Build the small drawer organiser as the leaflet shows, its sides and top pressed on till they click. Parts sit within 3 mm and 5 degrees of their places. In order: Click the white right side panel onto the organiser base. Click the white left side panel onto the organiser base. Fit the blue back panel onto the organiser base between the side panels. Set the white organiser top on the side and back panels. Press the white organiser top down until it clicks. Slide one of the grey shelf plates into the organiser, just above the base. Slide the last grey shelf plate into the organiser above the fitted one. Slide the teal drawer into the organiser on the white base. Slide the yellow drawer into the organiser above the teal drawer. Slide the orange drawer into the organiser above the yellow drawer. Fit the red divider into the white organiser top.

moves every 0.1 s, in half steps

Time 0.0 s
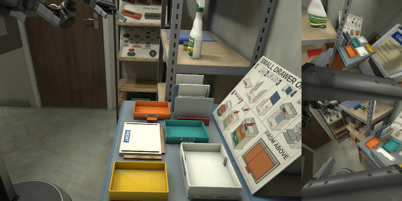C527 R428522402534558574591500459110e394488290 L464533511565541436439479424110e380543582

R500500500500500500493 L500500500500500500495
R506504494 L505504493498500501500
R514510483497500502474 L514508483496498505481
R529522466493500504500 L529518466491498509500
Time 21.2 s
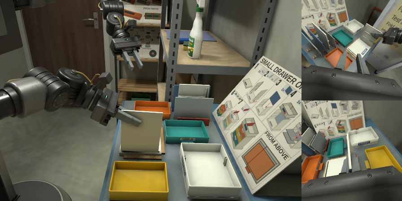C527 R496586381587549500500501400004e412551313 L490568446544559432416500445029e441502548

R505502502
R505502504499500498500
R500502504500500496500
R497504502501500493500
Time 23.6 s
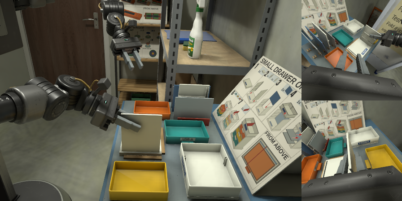C527 R496589381589546500499500400021e414548313 L491568446544559432417500445029e441502548

hold
hold
hold
hold
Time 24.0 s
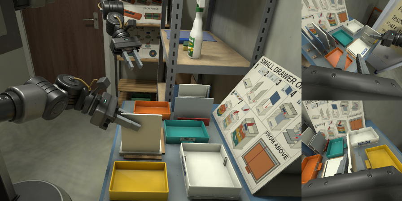C527 R496589382589545500500500400020e414548313 L490568446544559432416500445029e441502548

R496488500 L509502500502496499500
R488472500 L520502498503490501500
R482450501 L535502497506482503500
R479438500500498500500 L550502495507474505497
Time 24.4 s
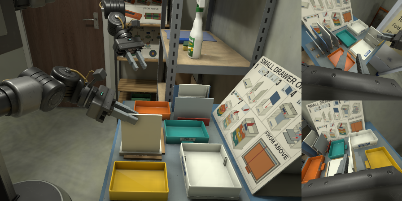C527 R493581382589545500500500400020e412549312 L496568445549561439422500438029e443501544

R482442496501496502500 L568502494509462504500
R489456492501492502500 L579504495512454505500
R497470490501484502500 L587502493511450503500e541470400
R503478485501476502504 L589502492507448501496e538478395
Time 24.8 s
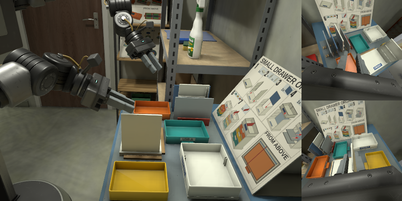C527 R491573380588546508508501400020e408555311 L512569444563567461445503416022e450497529

R504480477502468503500 L590500494504446500500e534492392
R504478470501460506506 L588500494502446499500e529500388
R503484464498452508500 L584500495500448496500
R499486457495448507500 L577500494498454497500
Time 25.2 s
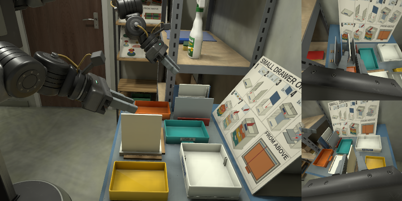C527 R492569374580550533537501407027e402547300 L530569443574566487479504402022e456496507

R498492451492448507500 L560500497498462497500
R497494449492448507503 L547502499498470497500
R495496450492448507500 L537514500498480497500
R495496450494450506500 L532526500499488498500
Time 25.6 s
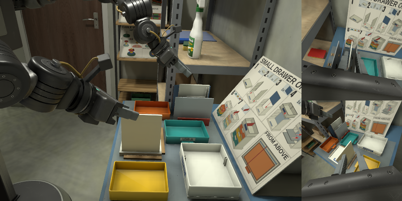C527 R491568363561556556568499427030e397539292 L540571442576565500498502400022e458501493

R495498455497458506500 L524532503
R498498463498466505500 L519530501
R497500474497476504500 L510518501
R497500486497484502500
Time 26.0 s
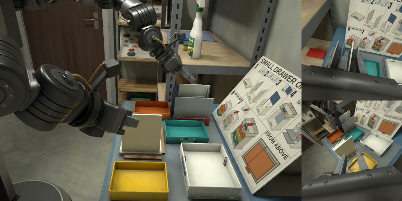C527 R491568356546558567582500443030e399532291 L544576442576565501499502400022e458506489

R497498495498492501500
hold
hold
hold
L504510500
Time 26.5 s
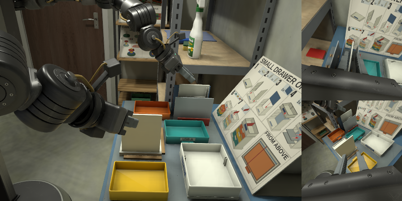C527 R490568356544559568584500445030e400531292 L543576442576564501499502400022e458506489

R500500500 L510522501502498499500
L517534502
L522540502
L522540502
